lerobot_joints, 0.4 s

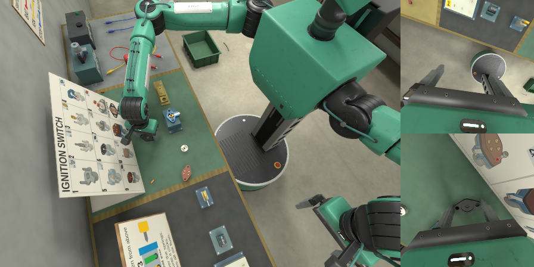R joints 91 29 -100 89 91 -80 9, 634 -123 13, 0 0 -100, 77 -64 0, 65. L joints 9 106 14 126 116 -99 38, 372 423 255, 0 0 -100, 0 -100 0, 110. Torso joints 575. Base. Camera 631 279 765, -24 -37 -90, -87 49 3
{"right_j1.pos": 90.7, "right_j2.pos": 29.4, "right_j3.pos": -100.1, "right_j4.pos": 89.2, "right_j5.pos": 90.5, "right_j6.pos": -80.1, "right_j7.pos": 9.5, "right_grip.pos": 59, "left_j1.pos": 9.0, "left_j2.pos": 105.7, "left_j3.pos": 13.9, "left_j4.pos": 125.7, "left_j5.pos": 116.3, "left_j6.pos": -98.8, "left_j7.pos": 38.5, "left_grip.pos": 100, "t1.pos": 574.8, "forward.pos": 0.0, "left.pos": 0.0, "turn_left.pos": 0.0}

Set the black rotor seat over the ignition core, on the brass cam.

{"right_j1.pos": 93.0, "right_j2.pos": 31.1, "right_j3.pos": -98.7, "right_j4.pos": 92.9, "right_j5.pos": 92.0, "right_j6.pos": -82.7, "right_j7.pos": 19.5, "right_grip.pos": 57, "left_j1.pos": 9.2, "left_j2.pos": 105.6, "left_j3.pos": 13.8, "left_j4.pos": 125.7, "left_j5.pos": 116.3, "left_j6.pos": -98.8, "left_j7.pos": 38.5, "left_grip.pos": 100, "t1.pos": 574.9, "forward.pos": 0.0, "left.pos": -0.2, "turn_left.pos": 0.0}
